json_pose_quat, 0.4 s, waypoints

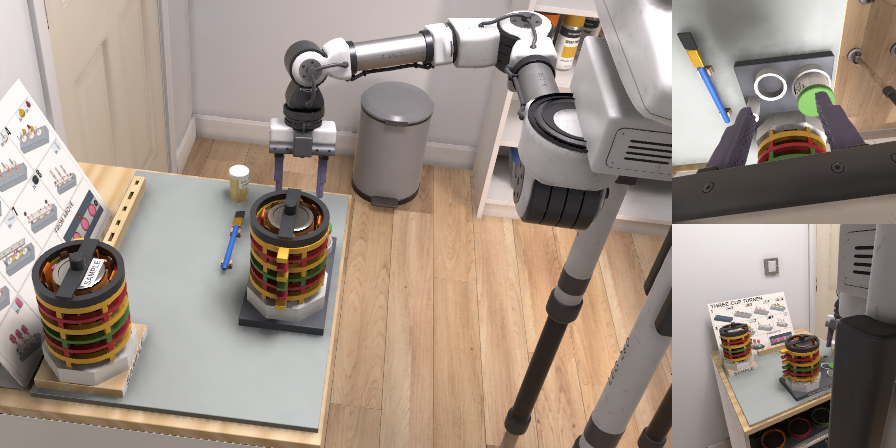R 608 -230 134, -3 23 -97, -99 -13 0, 60. Base. Camera 512 894 1005, 2 -77 -64, -99 -9 8
{"arm": {"position": [0.608, -0.230, 0.134], "rotation": [0.077, -0.746, 0.656, 0.086], "gripper": 0.060}, "base": [0.000, 0.000, 0.000]}

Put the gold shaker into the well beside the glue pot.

{"arm": {"position": [0.686, -0.297, 0.143], "rotation": [0.051, -0.822, 0.563, 0.071], "gripper": 0.057}}
